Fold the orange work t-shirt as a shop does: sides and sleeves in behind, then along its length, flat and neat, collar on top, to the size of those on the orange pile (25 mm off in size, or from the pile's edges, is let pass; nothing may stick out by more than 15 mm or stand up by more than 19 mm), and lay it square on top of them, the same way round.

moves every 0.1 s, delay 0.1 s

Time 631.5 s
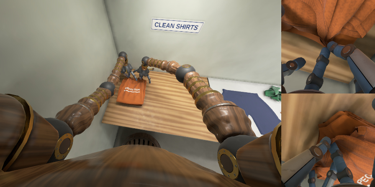C560 R502719430486598512450504414000t500495681i616500677m500512684r384500677e565605342 L463719438508600500442504418000t500511682i615500677m500493682r384500677e442635335 E505560

R502499500 L499499501
R502499500 L499499500501500500500
R502499500501500500500 L499499501
R503499500 L499499501
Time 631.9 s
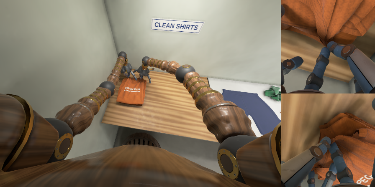C560 R502719431486598513450504414000t500495681i616500677m500512684r384500677e565605342 L462719439508600501442505418000t500511682i615500677m500493682r384500677e442635335 E505560

L499499501501500500500
R502498500 L499499500
hold
hold
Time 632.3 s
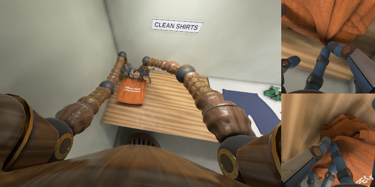C560 R503719432486598514450505414000t500495681i616500677m500512684r384500677e565605342 L462719441508600501442506419000t500511682i615500677m500493682r384500677e442634336 E505560

hold
R501499498
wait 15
R502498497 L501498498
R502498497501501500500 L502497497
R502497497500502500500 L503496497500501500500
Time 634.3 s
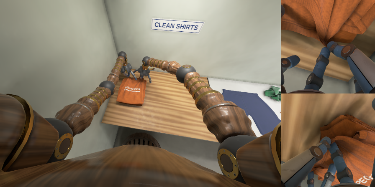C560 R504719432486598514450505414000t500495681i616500677m500512684r384500677e565605342 L462719440508600501442506418000t500511682i615500677m500493682r384500677e442634336 E505560

R502497496500503501500 L504496497500502500500
R502497497500503501500 L504496496500502500500
R503497497500503500500 L504496495
R503496496499503501500 L504496496499502500500
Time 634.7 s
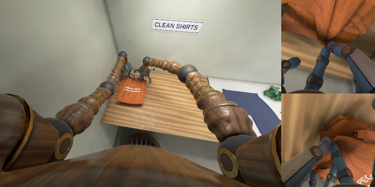C560 R504718431486598514446505416000t500495681i616500677m500512684r384500677e568605342 L463718439508600501440506420000t500511682i615500677m500493682r384500677e442635335 E505560

R503497495499503501500 L504495496
R503497496500503501500 L505495495499502500500
R503497496500504501500 L505496495499503500500
R503496496499504501500 L505495495
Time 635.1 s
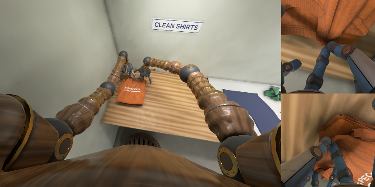C560 R505718430486598514442503419000t500495681i616500677m500512684r384500677e570605342 L465717438508600499438504422000t500511682i615500677m500493682r384500677e443635335 E505560

R503496495499504501500 L505496495500502500500
R503497495500504501500 L506497494499503500500
R503497496500504501500e500498501 L506497495499503500500
R504497496499504501500 L506498495499503500500
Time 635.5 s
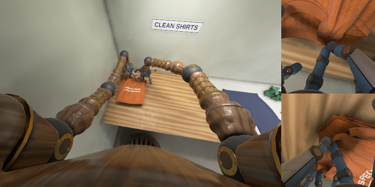C560 R506717429485598514437502422000t500495681i616500677m500512684r384500677e574604341 L468716437508600498435504424000t500511682i615500677m500493682r384500677e443635335 E505560

R504497496499504501500 L505499495499503500500
R503498495499505501500 L505499495499502500500
R502498495499504501500 L506499495499502500500
R503498495499504500500 L505500495499503500500
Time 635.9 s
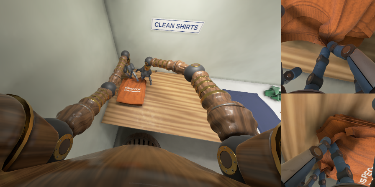C560 R508716427485598514432500427000t500495681i616500677m500512684r384500677e576603342 L470716435508600496432502427000t500511682i615500677m500493682r384500677e444635335 E505560

R503499496499504500500 L504500495
R503499496500504501500 L504500495500502500500
R502499496500503501500 L505501495500502500500
R502498496499503501500 L505501496499502500500
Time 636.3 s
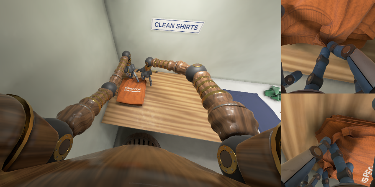C560 R509716426485598514427499431000t500495681i616500677m500512684r384500677e579603341 L472716433508600495429502429000t500511682i615500677m500493682r384500677e445636334 E505560

R502498496499503501500 L504501496499502500500
R502499497500503500500 L503500496500502500500
R502499497500502500500 L503501496
R501499497500502500500 L502500497500501500500
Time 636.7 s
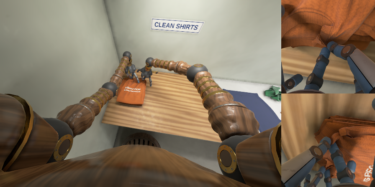C560 R509716425485598514425498434000t500495681i616500677m500512684r384500677e580603341 L473717432507600494428501431000t500511682i615500677m500493682r384500677e446636334 E505560

R501499498 L502500497
R501499498
hold
hold
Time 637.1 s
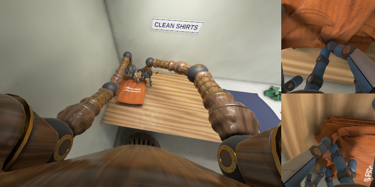C560 R510716425485598514424497436000t500495681i616500677m500512684r384500677e581603341 L474718432507600494427501432000t500511682i615500677m500493682r384500677e446636334 E505560

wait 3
R499498499 L499499498
hold
hold
L500498498
hold
Lt500469479m500543470
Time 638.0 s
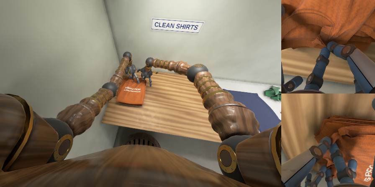C560 R510716425485598514424497436000t500495681i616500677m500512684r384500677e580603341 L474718432507600494427501432000t500511682i615500677m500493683r384500677e446636334 E505560

L500499498t500480486i508500496m500528482r492500496
Lt500501494i517500491m500502494r481500489
Lt500516497i523500486m500480498r478500486
Lt500519499i519500487m500475497r484500489
Lt500517501i514500490m500475499r488500491
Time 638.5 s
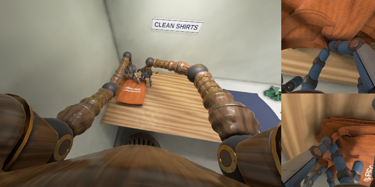C560 R510716425485598514424497436000t500495681i616500677m500512684r384500677e581603341 L474718432507600494427501432015t500520678i635500666m500486679r365500666e446636334 E505560

Lt500506500i509500493m500489500
Lm500497500r494500496
Lt500499500i501500499
Lt500499500m500501500
hold
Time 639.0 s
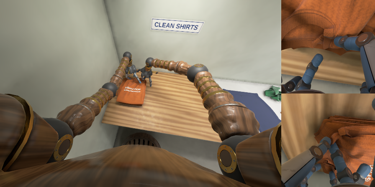C560 R510716425485598514424497436000t500495681i616500677m500512684r384500677e581603341 L474718432507600494427501432041t500530679i646500658m500470679r354500658e446636334 E505560

L500498498
L500496498
L500494498
L500493498
L500491498
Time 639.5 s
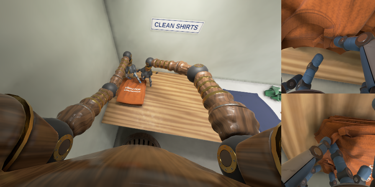C560 R510716425485598514424497436000t500495681i616500677m500512684r384500677e581603341 L474716432507600494427501432040t500530679i646500658m500470679r354500658e446636334 E505560

L500489499
L500491499499499500500
L499494498499497500500
L498495499499494500500
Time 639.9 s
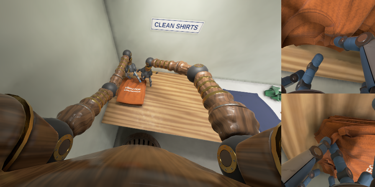C560 R510716425485598514424497436000t500495681i616500677m500512684r384500677e581603341 L474713432507599493428500431040t500530679i646500658m500470679r354500658e446636334 E505560

L497495499499494501500
L498495499500496501500
hold
hold
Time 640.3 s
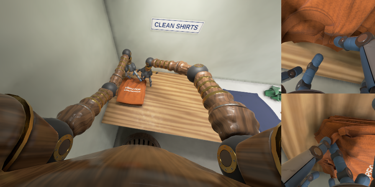C560 R510716425485598514424497436000t500495681i616500677m500512684r384500677e581603341 L473711432507599493433499426040t500530679i646500658m500470679r354500658e445636334 E505560

hold
L498497499499496500500
L496495499499492500500
L494494500499490500500
L493495500499490501500
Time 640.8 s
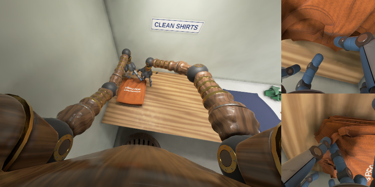C560 R510716425485598514424497436000t500495681i616500677m500512684r384500677e580603341 L472711432508599492438499422040t500530679i646500658m500470679r354500658e445636334 E505560

L492495501499490501500
L491495501499489501500
L490496502499489501500
R499500497500500500500 L491497502499490500500i502496498
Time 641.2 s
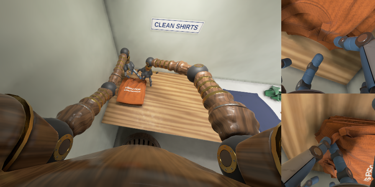C560 R510716426485598514424497436000t500495681i616500677m500512684r384500677e581603341 L468709433507599492450497413040t500530679i644503659m500470679r354500658e444635335 E505560

L492497502499490500500i503495497
L492498501499491501500
L493499500499493501500i501500499
L494499499500495500500i500501500
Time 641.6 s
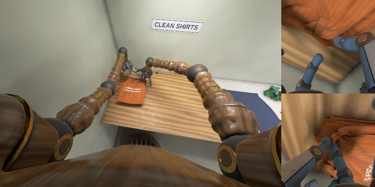C560 R510716425485598514424497436000t500495681i616500677m500512684r384500677e580603341 L464709434508599491462495407040t500530679i646499657m500470679r354500658e443634336 E505560

hold
hold
hold
R500499498 L500499498
R497499496 L497499495500499500500 B503500498
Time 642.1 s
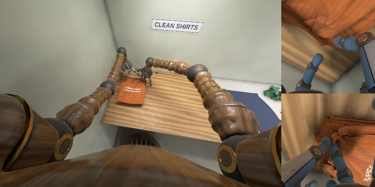C560 R510716425485598514424497436000t500495681i616500677m500512684r384500677e580603341 L463709434508599492467495406040t500530679i646500657m500470679r354500658e443634336 E505560

R493499492500499500500 L492499491 B506500496
R490499490 L489500488500499501500 B509499494
R488500489500499500500 L488500486500499501500 B511499492
R488499488500498501500 L488499486500498500500 B512499492
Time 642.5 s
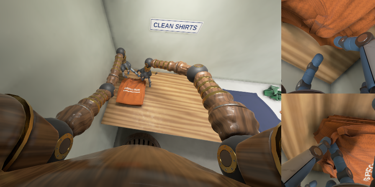C560 R507716423485598514424497435000t500495681i616500677m500512684r384500677e580603341 L460709432508599492468495405040t500530679i646500657m500470679r354500658e441638333 E505560

R490499489 L489499487 B511499493
R492498491500499500500e493499502 L492499489 B509499495
R496498494 L496499492 B505500497
L498498496
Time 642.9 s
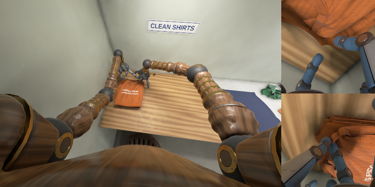C560 R502716418484598513425497433000t500495681i616500677m500512684r384500677e580603341 L455709426508599492470495405040t500530679i646500657m500470679r354500658e438644326 E505560

hold
L500498498500499500500
hold
hold
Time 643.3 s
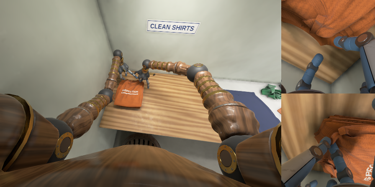C560 R502716418484598513426497433000t500495681i616500677m500512684r384500677e580603341 L454709426508599492470495405040t500530679i646500657m500470679r354500658e439644327 E505560

hold
L500499498500502500500
L499498498500505499500
L499497498501506499500
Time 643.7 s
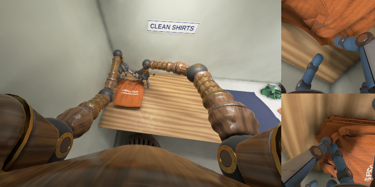C560 R502716418484598513426497433000t500495681i616500677m500512684r384500677e580603341 L454709426508599492469495405040t500530679i646500657m500470679r354500658e438644327 E505560

L500497499501507499500
L500498498500508499500
L499498499500508498500
L499498499500509498500
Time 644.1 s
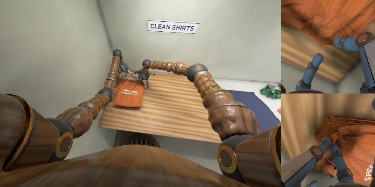C560 R502716419484598513426497433000t500495681i616500677m500512684r384500677e580603341 L454708426509599491459496409040t500530679i646500657m500470679r354500658e437644327 E505560

L499498499500511498500
L500498498501512498500
L499498498501512498500
L499498498501512498500
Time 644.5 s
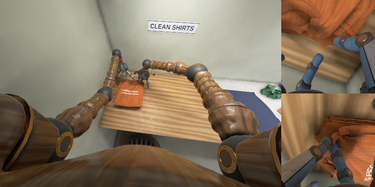C560 R502716418484598513426497433000t500495681i616500677m500512684r384500677e580603341 L454708426511599490445498417040t500530679i646500657m500470679r354500658e436643328 E505560

L500497499500513498500
L500498499500514498500
L500498499501515498500
L500499497501515497500
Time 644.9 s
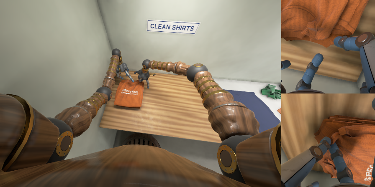C560 R502716418484598513426497433000t500495681i616500677m500512684r384500677e580603341 L453708426512599488429500430040t500530679i646500657m500470679r354500658e435642329 E505560

L500499497501515497500
L500500498500515498500
L501500498500515498500
L501499498501516497500
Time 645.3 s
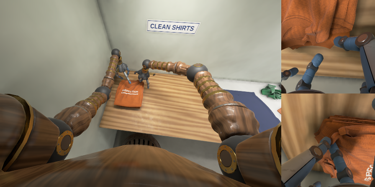C560 R502716418484598513426497433000t500495681i616500677m500512684r384500677e580603341 L453708425513598486414504449040t500530679i646500657m500470679r354500658e433640330 E505560

L501499498501516497500
L501500498501516497500
L501500498501516497500
L501501497501515498500
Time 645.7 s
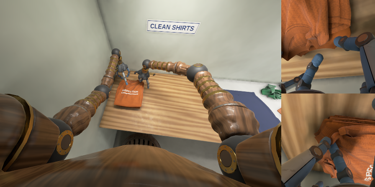C560 R502716418484598513426497433000t500495681i616500677m500512684r384500677e580603341 L453708425514598484405509472040t500530679i646500657m500470679r354500658e432639331 E505560

L502501497500515498500
L502501497500515497500
L502500498501515497500
L502501497501514498500
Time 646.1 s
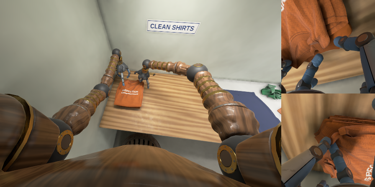C560 R502716418484598513426497433000t500495681i616500677m500512684r384500677e580603341 L454709424513597481401513495040t500530679i646500657m500470679r354500658e432637333 E505560

L502501497501513498500
L502501497500513498500
L503501497500512498500
L503501498501511498500
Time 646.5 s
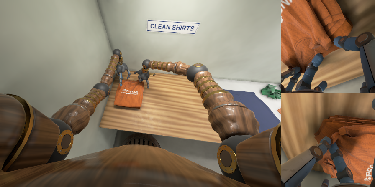C560 R502716418484598513426497433000t500495681i616500677m500512684r384500677e580603341 L454710424513597479403516516040t500530679i646500657m500470679r354500658e431636334 E505560

L502501498501511498500
L502501497501510498500
L502501497501509498500
L502501497500508499500
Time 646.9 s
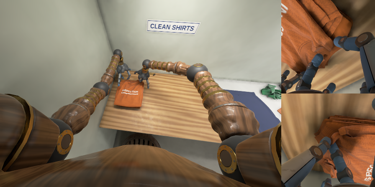C560 R502716418484598513426497433000t500495681i616500677m500512684r384500677e580603341 L455711423512597478407519533040t500530679i646500657m500470679r354500658e431635334 E505560

L501500498500507499500
L502500498500506499500
L502500498500505499500
L501500498
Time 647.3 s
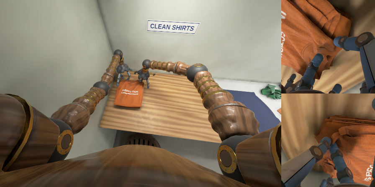C560 R502716418484598513426497433000t500495681i616500677m500512684r384500677e580603341 L456712423511597477412521543040t500530679i646500657m500470679r354500658e432634335 E505560

hold
hold
hold
L501500498
L501501498
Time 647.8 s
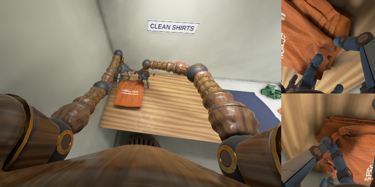C560 R502716418484598513426497433000t500495681i616500677m500512684r384500677e580603341 L456712423511596476413521545040t500530679i646500657m500470679r354500658e432634336 E505560

L501502498500500499500
L500503498500501498500
L500504498499501498500
L500504499499500498500
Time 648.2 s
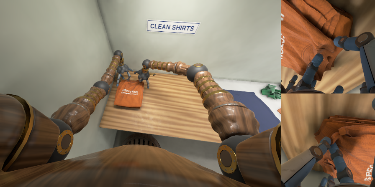C560 R502716418484598513426497433000t500495681i616500677m500512684r384500677e580603341 L456714423513596476414523545040t500530679i646500657m500470679r354500658e432634336 E505560

L501505499499500498500
L501505498499500498500
L500505498499500498500
L500505498499500497500
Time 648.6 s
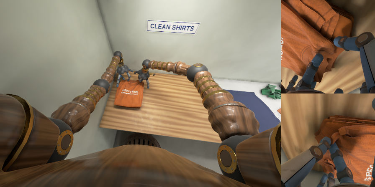C560 R502716418484598513426497433000t500495681i616500677m500512684r384500677e580603341 L456717423515595474415526545040t500530679i646500657m500470679r354500658e433631338 E505560

L500505498
L500504498500501498500
L501504497499501498500
L501503497
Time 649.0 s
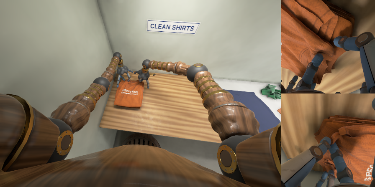C560 R502716418484598513426497433000t500495681i616500677m500512684r384500677e580603341 L456720423519594472416530545040t500530679i646500657m500470679r354500658e433629340 E505560

L501502498500500499500
L500501497500500499500
L500500497
hold
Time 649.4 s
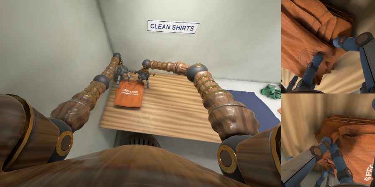C560 R502716418484598513426497433000t500495681i616500677m500512684r384500677e580603341 L456721423520593471417532545039t500529678i646500657m500470679r354500658e434625342 E505560

Lt500502501
hold
Lt500503502
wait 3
Lt500503501
hold
Lt500504501
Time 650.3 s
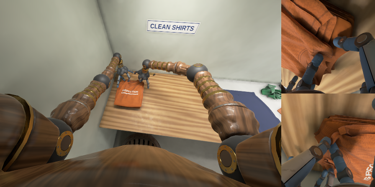C560 R502716418484598513426497433000t500495681i616500677m500512684r384500677e580603341 L456722423520594471417532545040t500529679i646500657m500470679r354500658e435625343 E505560

Lt500504502
hold
hold
hold
hold
hold
Lt500503501
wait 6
Lt500502500
hold
hold
L501499495t500501501
L501498494t500496500m500504500
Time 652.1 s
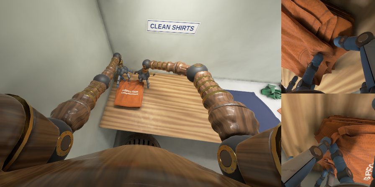C560 R502716418484598513426497433000t500495681i616500677m500512684r384500677e580603341 L456722423520594471417532545041t500530678i646500657m500470679r354500658e435625343 E505560

L501499494
L502500495t500495500m500505500
Lt500496500m500505500
L502499496t500497501m500505500
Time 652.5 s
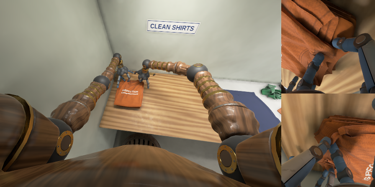C560 R502716418484598513426497433000t500495681i616500677m500512684r384500677e580603341 L457722422520594471417532545032t500525678i646500657m500474679r354500658e434627341 E505560

L502500496t500496501m500505500
Lt500496501m500505500
L501499496t500496501m500505500
L501499496t500496501m500505500
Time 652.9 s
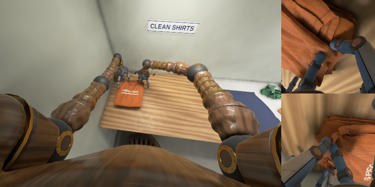C560 R502716418484598513426497433000t500495681i616500677m500512684r384500677e580603341 L457722422520594471417532545020t500519678i646500657m500479679r354500658e434627341 E505560

L502499496t500495500m500506500
L502498496t500495500m500506500
Lt500495500m500506500
L501497497t500495500m500506499
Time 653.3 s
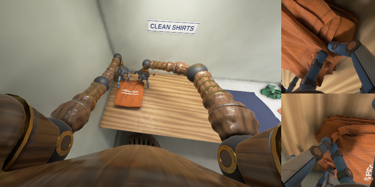C560 R502716418484598513426497433000t500495681i616500677m500512684r384500677e580603341 L458722422520593471417532545007t500513679i646500657m500486680r354500658e435628341 E505560

Lt500495500m500507499
L501498497t500494499m500508500
Lt500492500m500509500
Lt500491496i498500502m500513493r501500501
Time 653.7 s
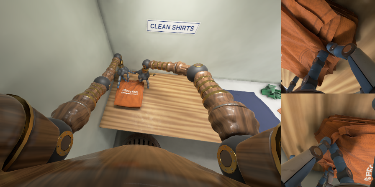C560 R502716418484598513426497433000t500495681i616500677m500512684r384500677e580603341 L458722422521593471417532545001t500509680i646500657m500488682r354500658e434628341 E505560

Lt500482489i495500505m500528484r504500504
Lt500473482i492500506m500541473r507500506
Lt500470480i492500506m500546469r510500508
Li492500506r509500507
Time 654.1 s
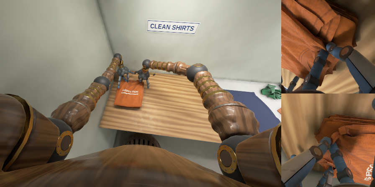C560 R502716418484598513426497433000t500495681i616500677m500512684r384500677e580603341 L458722422521593471417532545000t500508681i642500661m500489683r359500662e434628341 E505560

Li492500506r506500504
Li492500505r503500502
Li492500505
Li492500505
